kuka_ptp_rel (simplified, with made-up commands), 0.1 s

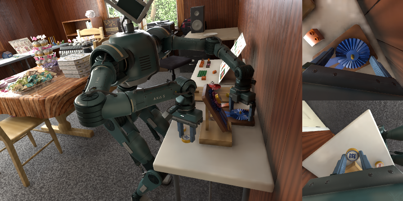R joints 80 60 -87 118 83 -87 -21, 396 -248 92, 0 0 -100, -98 19 0, 38. L joints 82 18 -99 70 87 -77 105, 542 84 31, 1 0 -100, 79 -61 0, 110. Torso joints 333. Base. Camera 623 -790 560, -50 74 -45, 86 50 -13

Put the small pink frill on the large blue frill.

R: GRIP(0.5)
L: PTP_REL {A1 0.55, A2 0.32, A3 0.32, A4 0.62, A5 0.24, A6 -0.63, A7 0.20}
